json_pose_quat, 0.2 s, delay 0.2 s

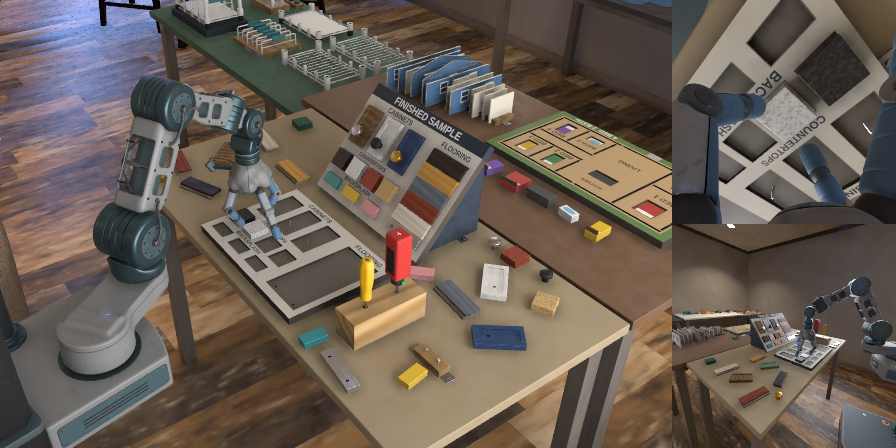R 584 172 68, 0 -3 -100, 98 -19 0, 53, tips 0 -36 157, 117 0 144, 0 36 157, -117 0 144. Base. Camera -344 -1077 1137, 57 59 -58, 71 -70 -1
{"arm": {"position": [0.584, 0.172, 0.068], "rotation": [0.009, 0.770, 0.638, -0.010], "gripper": 0.053, "thumb": [0.000, -0.036, 0.157], "index": [0.117, 0.000, 0.144], "middle": [0.000, 0.036, 0.157], "ring": [-0.117, 0.000, 0.144]}, "base": [0.000, 0.000, 0.000]}

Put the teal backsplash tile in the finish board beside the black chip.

{"arm": {"position": [0.585, 0.172, 0.071], "rotation": [0.008, 0.770, 0.637, -0.011], "thumb": [0.000, -0.036, 0.158], "index": [0.124, 0.000, 0.138], "middle": [0.000, 0.036, 0.158], "ring": [-0.124, 0.000, 0.138]}}
